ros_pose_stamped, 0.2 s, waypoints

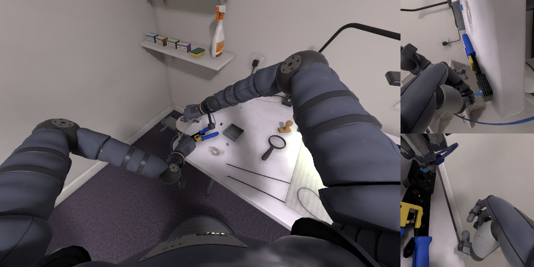R 640 -5 777, 37 6 -93, 6 99 9, 9, tips 18 30 106, 18 64 108, 6 43 74, -10 40 66, -22 39 60. L 509 40 787, 84 31 -44, -38 92 -8, 0, tips 15 -39 124, 17 -52 126, 6 -45 63, -10 -43 56, -22 -42 51. Base. Head -6 52. Camera 125 -7 1319, 62 -6 -78, -10 -100 0
right_pose: {position: {x: 0.6402, y: -0.0045, z: 0.7769}, orientation: {x: 0.040, y: 0.981, z: 0.039, w: 0.186}}
right_gripper: {position: 0.0087}
right_thumb: {thumb_x: 0.0178, thumb_y: 0.0298, thumb_z: 0.1061}
right_index: {index_x: 0.0182, index_y: 0.0638, index_z: 0.1077}
right_middle: {middle_x: 0.0064, middle_y: 0.0433, middle_z: 0.0741}
right_ring: {ring_x: -0.0102, ring_y: 0.0405, ring_z: 0.0656}
right_little: {little_x: -0.0217, little_y: 0.0391, little_z: 0.0596}
left_pose: {position: {x: 0.5092, y: 0.0395, z: 0.7867}, orientation: {x: -0.185, y: 0.829, z: 0.071, w: 0.522}}
left_gripper: {position: 0.0000}
left_thumb: {thumb_x: 0.0150, thumb_y: -0.0391, thumb_z: 0.1240}
left_index: {index_x: 0.0168, index_y: -0.0517, index_z: 0.1256}
left_middle: {middle_x: 0.0064, middle_y: -0.0452, middle_z: 0.0631}
left_ring: {ring_x: -0.0105, ring_y: -0.0428, ring_z: 0.0560}
left_little: {little_x: -0.0221, little_y: -0.0423, little_z: 0.0507}
base: {forward: 0.0000, left: 0.0000, turn_left: 0.000}
head: {pan: -0.099, tilt: 0.901}

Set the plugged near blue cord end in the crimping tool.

right_pose: {position: {x: 0.6403, y: -0.0047, z: 0.7769}, orientation: {x: 0.040, y: 0.981, z: 0.039, w: 0.186}}
right_gripper: {position: 0.0089}
right_thumb: {thumb_x: 0.0178, thumb_y: 0.0297, thumb_z: 0.1066}
right_index: {index_x: 0.0182, index_y: 0.0635, index_z: 0.1076}
right_middle: {middle_x: 0.0064, middle_y: 0.0433, middle_z: 0.0737}
right_ring: {ring_x: -0.0102, ring_y: 0.0407, ring_z: 0.0651}
right_little: {little_x: -0.0212, little_y: 0.0392, little_z: 0.0591}
left_pose: {position: {x: 0.5099, y: 0.0369, z: 0.7866}, orientation: {x: -0.163, y: 0.835, z: 0.106, w: 0.515}}
left_thumb: {thumb_x: 0.0165, thumb_y: -0.0479, thumb_z: 0.1210}
left_index: {index_x: 0.0177, index_y: -0.0423, index_z: 0.1219}
left_middle: {middle_x: 0.0063, middle_y: -0.0452, middle_z: 0.0630}
left_ring: {ring_x: -0.0102, ring_y: -0.0430, ring_z: 0.0563}
left_little: {little_x: -0.0217, little_y: -0.0423, little_z: 0.0506}
